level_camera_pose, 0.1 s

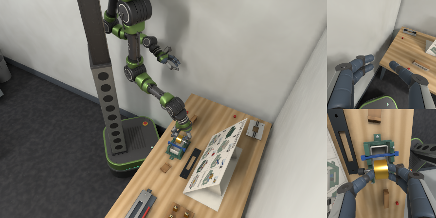R 107 1115 812, -10 99 6, -87 -12 49, 23, tips 0 -20 144, 12 20 147, -12 20 146. L 101 990 1295, 82 57 -6, -7 0 -100, 34, tips 0 26 145, 12 -25 147, -12 -25 147. Base. Camera 1229, 1 74 68, 100 -1 0
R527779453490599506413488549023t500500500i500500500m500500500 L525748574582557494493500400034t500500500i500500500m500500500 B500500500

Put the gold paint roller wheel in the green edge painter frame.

R526782454489599506413487548009t500534482i500471487m500472487 L525747574582557494493500400034
